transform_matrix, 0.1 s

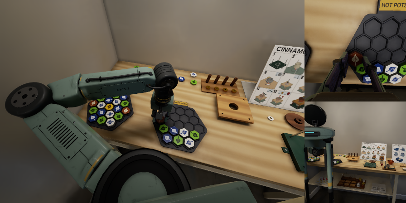R 509 -102 50, 0 0 -100, -38 -93 0, 39. Base. Head -10 52. Camera 230 -13 541, 61 -11 -79, -17 -98 0
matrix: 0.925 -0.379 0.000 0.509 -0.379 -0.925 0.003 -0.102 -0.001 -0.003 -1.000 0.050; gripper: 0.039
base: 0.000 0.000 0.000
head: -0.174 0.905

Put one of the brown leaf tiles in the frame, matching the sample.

matrix: 0.926 -0.379 0.001 0.509 -0.379 -0.926 0.003 -0.102 0.000 -0.003 -1.000 0.039; gripper: 0.030
